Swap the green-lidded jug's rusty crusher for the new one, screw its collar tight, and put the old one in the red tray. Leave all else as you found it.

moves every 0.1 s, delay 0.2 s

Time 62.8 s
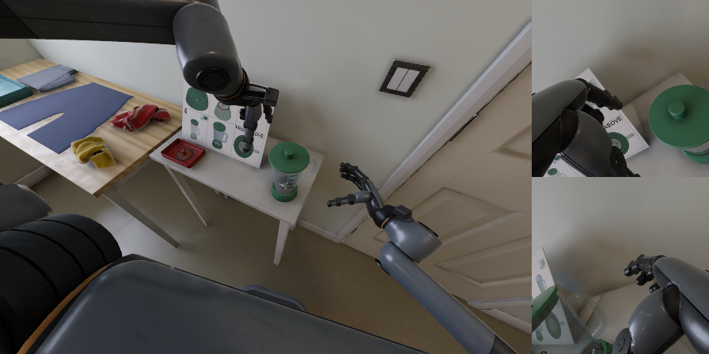C553 R553613329414529542543500590096t518476618i531621613m506623615r480622611e612594203 L493574339498600497464497407071t517513622i529395624m506456575r487460567e401507293

L500500501
hold
hold
hold
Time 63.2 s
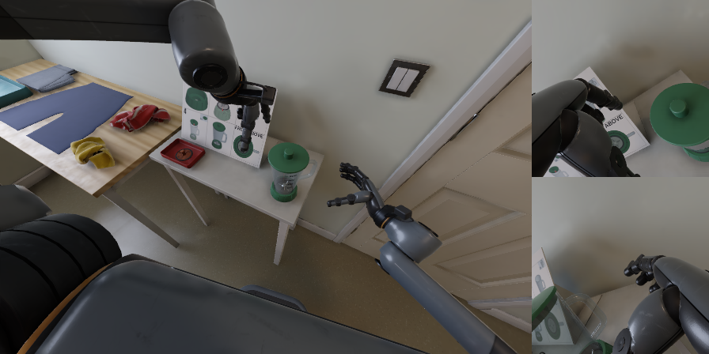C553 R553613329414529542543500590096t518476618i531621613m506623615r480622611e611594203 L492574339497600497464496407071t517513622i529395624m506456575r487460567e400508292

hold
hold
hold
hold
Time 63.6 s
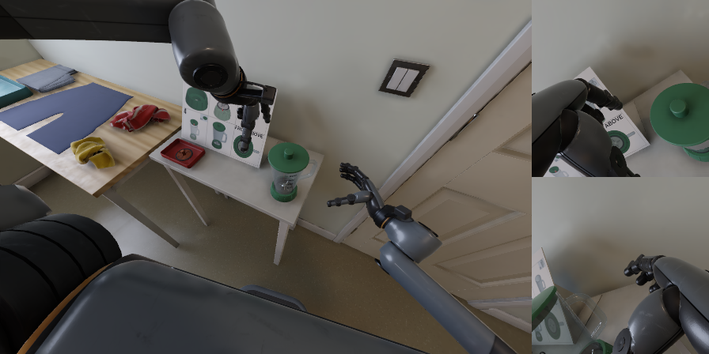C553 R553613329414528542543500590096t518476618i531621613m506623615r480622611e611594203 L492574339497600497464496407071t517513622i529395624m506456575r487460567e400508292

hold
hold
hold
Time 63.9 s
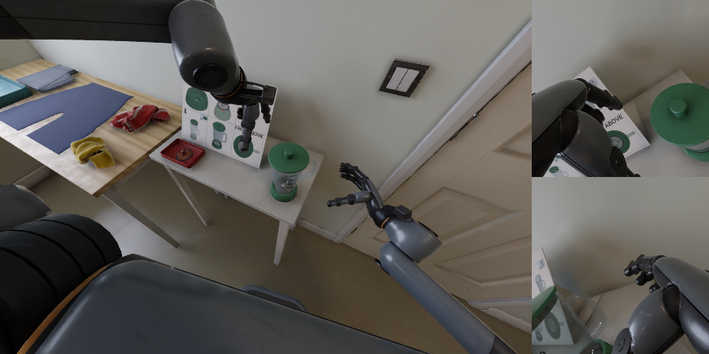C553 R553613329414528542543500590096t518476618i531621613m506623615r480622611e611594203 L492574339497600497464496407071t517513622i529395624m506456575r487460567e400508293

hold
hold
hold
hold
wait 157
done
